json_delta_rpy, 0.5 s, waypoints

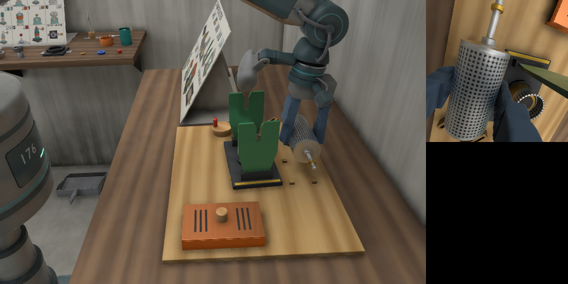R 738 -7 942, -18 -1 -98, -98 -1 18, 57. Base. Camera 569 -651 1362, 1 84 -55, 100 -3 -4

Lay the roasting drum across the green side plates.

{"arm": {"position": {"x": -52.3, "y": 25.9, "z": 80.0}, "rotation": {"roll": -0.1, "pitch": -0.1, "yaw": 2.5}, "grip": 0.51}}
